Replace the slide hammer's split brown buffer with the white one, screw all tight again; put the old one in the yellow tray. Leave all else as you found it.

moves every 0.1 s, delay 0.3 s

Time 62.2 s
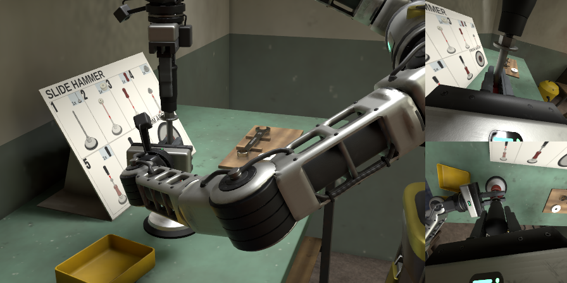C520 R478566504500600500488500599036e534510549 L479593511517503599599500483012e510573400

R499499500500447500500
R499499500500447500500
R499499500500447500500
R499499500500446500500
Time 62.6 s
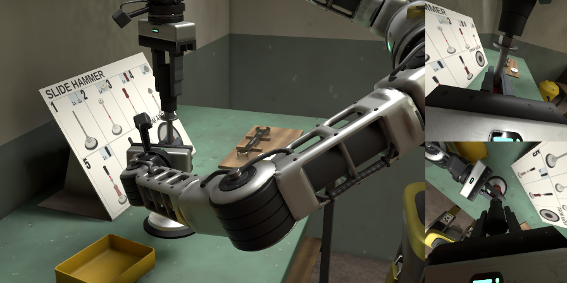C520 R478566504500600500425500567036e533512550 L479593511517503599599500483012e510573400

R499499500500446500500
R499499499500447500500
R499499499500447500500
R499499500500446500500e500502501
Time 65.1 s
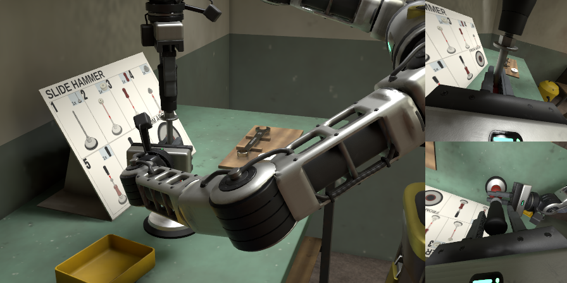C520 R478566504500600500509500400047e531520551 L479593511517503599599500483012e510573400

R499500500500553500500
R498501501500553500500e502492498
R498501501500553499500
R499500500500554500500
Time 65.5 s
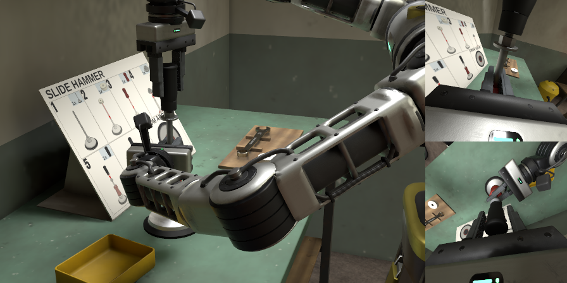C520 R478566504500600500433500426047e532518551 L479593511517503599599500483012e510573400

R499501501500554500500
R499501501499553500500
R498501501499553500500
R498501501500554500500e503491497
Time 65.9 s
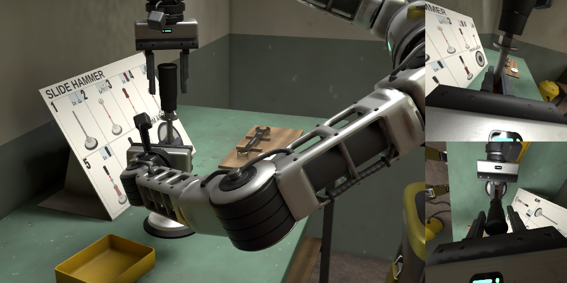C520 R478566504500600501400500498047e532515550 L479593511517503599599500483012e510573400

R499501500500554500500
R499500500500553500500
R499501500500553499500
R498501501500553500500
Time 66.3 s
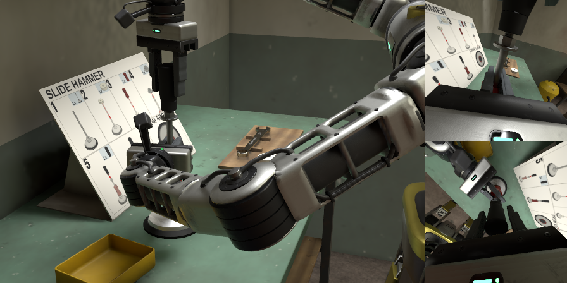C520 R478566504500600500438500579047e534511549 L479593511517503599599500483012e510573400

R498501501500553500500
R499501501500554500500
R499500500500554500500e504490494
R499501500499553500500
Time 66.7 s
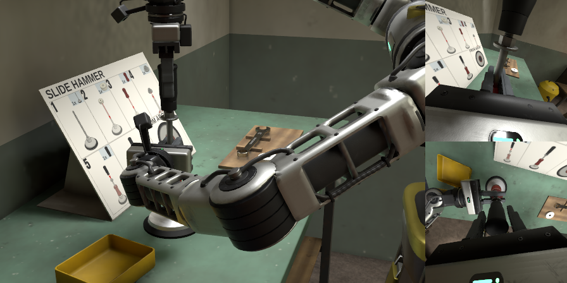C520 R478566504500600500505500600047e534509548 L479593511517503599599500483012e510573400

R498501500499553500500
R498501501500541499500
R499500501500519499500
R499501501500505500500
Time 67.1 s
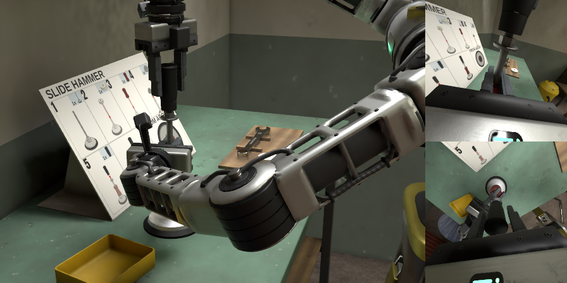C520 R478566504500600500577500564047e536506547 L479593511517503599599500483012e510573400

hold
hold
R499501500500499500478
hold
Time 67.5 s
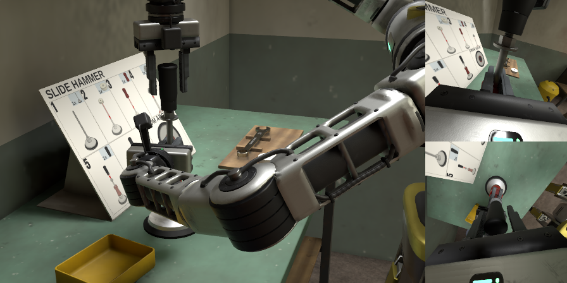C520 R478566504500600500595500531047e536504546 L479593511517503599599500483012e510573400

hold
hold
R499500501500488500500
R499500501500466500500
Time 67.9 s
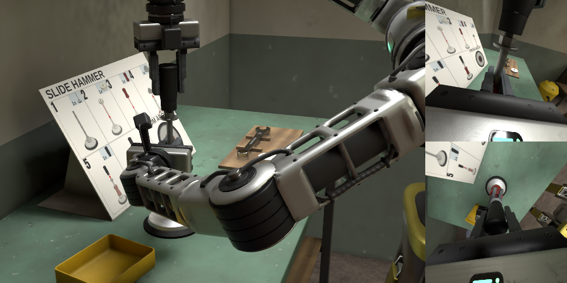C520 R478566504500600500595500532036e536504545 L479593511517503599599500483012e510573400

R499499501500451500500
R499498501500447500500
R499498501500447500500e498504503
R498498500500447500500
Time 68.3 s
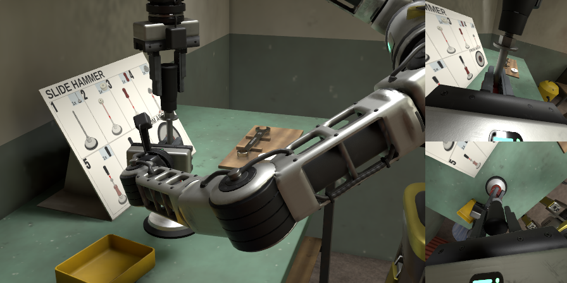C520 R478566504500600500572500570036e536507547 L479593511517503599599500483012e510573400

R498498500500446500500
R498498500500446500500
R498498500500447500500
R498498500500447500500
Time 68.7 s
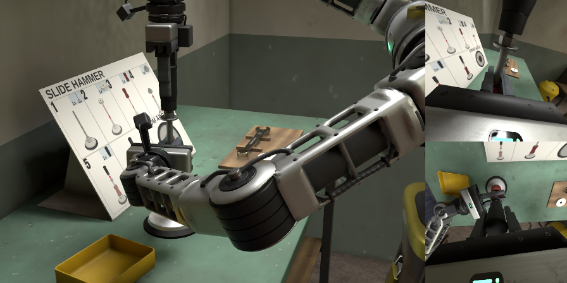C520 R478566504500600500498500600036e534510549 L479593511517503599599500483012e510573400

R498498500500446500500
R498498500500446500500
R498498500500446500500
R499498499500446501500e499502500
